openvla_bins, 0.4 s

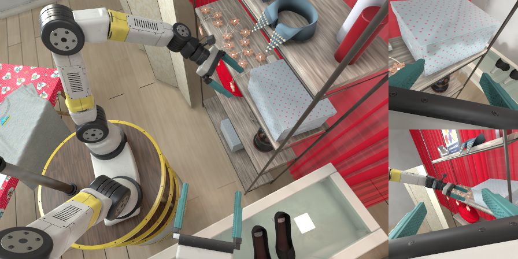R 40 147 537, 15 -88 46, 99 14 -6, 110. L 152 -180 885, 80 52 31, -42 84 -34, 110. Camera 1240, -8 -41 -91

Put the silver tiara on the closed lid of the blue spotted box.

129 128 128 128 128 128 255 116 165 179 124 130 122 206
